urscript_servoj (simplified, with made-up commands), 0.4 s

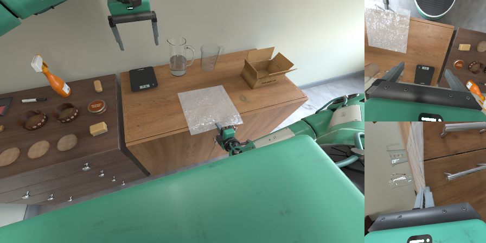R joints 52 65 -121 129 -47 -81 30, 427 -306 808, 95 -3 -31, -31 0 -95, 3. L joints 107 11 -89 73 -76 99 -116, 634 -17 1171, 0 0 -100, 0 100 0, 110. Torso joints 647. Camera 122 -22 1424, 52 -15 -84, -28 -96 0
right: servoj([0.9033, 1.1330, -2.1065, 2.2458, -0.8243, -1.4073, 0.5247])
right: rq_move(247)
left: servoj([1.8589, 0.1833, -1.5479, 1.2723, -1.3221, 1.7233, -2.0288])
left: rq_move(0)
set_torso([0.647])

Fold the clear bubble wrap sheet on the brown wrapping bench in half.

right: servoj([1.0419, 1.2283, -2.0459, 2.3857, -0.4990, -1.2757, 0.3536])
right: rq_move(242)
